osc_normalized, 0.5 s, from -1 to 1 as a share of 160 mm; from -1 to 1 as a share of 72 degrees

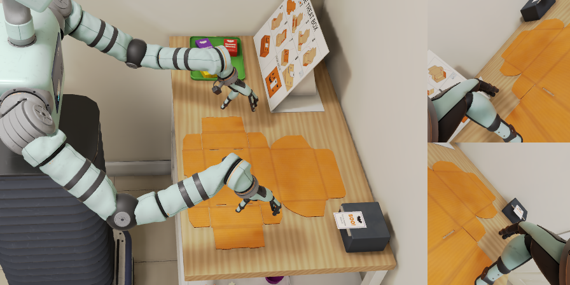R 603 -287 961, -8 0 -100, 100 0 -8, 81, tips 13 -10 103, 18 89 104, 3 90 105. L 602 114 962, -9 0 -100, -100 0 9, 81, tips 13 10 103, 18 -89 104, 3 -90 105. Base. Camera 330 -1157 2190, 11 67 -73, 99 -9 6

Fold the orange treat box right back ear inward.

[-0.006, 0.001, -0.428, 0.000, 0.000, 0.000, -1.00, 0.000, 0.000, 0.000, 0.000, 0.000, 0.000, 0.000, 0.000, 0.000, -0.002, -0.002, -0.436, -0.004, -0.005, 0.007, -1.00, 0.000, 0.000, 0.000, 0.000, 0.000, 0.000, 0.000, 0.000, 0.000, 0.000, 0.000, 0.000]
